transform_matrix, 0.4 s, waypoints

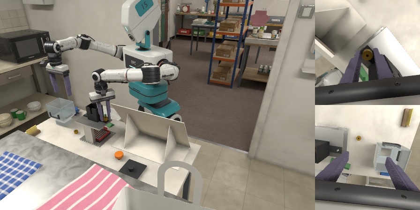R 570 -130 277, 0 0 -100, 39 -92 0, 95. L 438 107 156, 0 0 -100, 98 -20 0, 32. Base. Camera 889 1083 810, -57 -66 -48, -76 66 0
right matrix: 0.922 0.387 -0.002 0.570 0.387 -0.922 0.003 -0.130 -0.001 -0.003 -1.000 0.277; gripper: 0.095
left matrix: 0.198 0.980 0.000 0.438 0.980 -0.198 0.003 0.107 0.002 -0.001 -1.000 0.156; gripper: 0.032
base: 0.000 0.000 0.000

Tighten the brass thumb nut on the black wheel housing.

left matrix: 0.164 0.986 -0.002 0.438 0.986 -0.164 0.002 0.107 0.002 -0.002 -1.000 0.156; gripper: 0.018
